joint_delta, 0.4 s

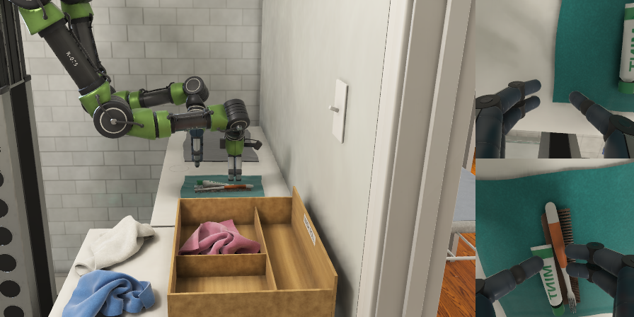R joints -12 21 73 39 -84 103, 588 -40 40, 0 1 -100, -3 -100 -1, 23, tips 0 -21 129, 12 19 131, -12 19 130. L joints -10 2 102 39 -94 106, 469 81 63, 0 0 -100, 0 -100 0, 35, tips 0 27 146, 12 -25 147, -12 -25 147. Torso joints 695. Base. Camera 494 -1484 602, 7 94 -32, 100 -7 1

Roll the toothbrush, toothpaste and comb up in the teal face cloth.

R477538498493473527501t500500500i500500500m500500500 L500500500500500500501t500500500i500501500m500500500 B500500500
